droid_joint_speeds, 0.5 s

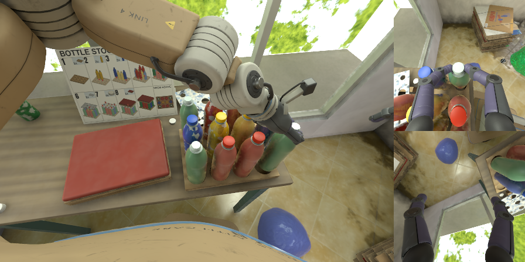R joints 159 54 -135 120 -84 29 70, 332 -405 1127, 14 -5 -99, 29 96 0, 126, tips 0 -74 146, 0 74 147. L joints 111 -8 -109 96 -25 -12 -145, 361 -200 1058, 24 -73 -64, -95 -31 0, 19, tips 0 17 146, 0 -19 147. Torso joints 527. Base. Head 7 55. Camera 91 6 1385, 57 8 -82, 13 -99 0

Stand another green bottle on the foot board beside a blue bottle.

[0.00, 0.00, 0.00, 0.00, 0.00, 0.00, 0.00, 0.00, 0.000, 0.000, 0.000, 0.000, 0.000, 0.000, -0.03, 0.00, -0.02, 0.00, 0.02, -0.02, -0.02, 0.97, 0.000, 0.000, 0.000, 0.000, 0.000, 0.000, 0.000, 0.000, 0.000, 0.000, 0.00, 0.00]
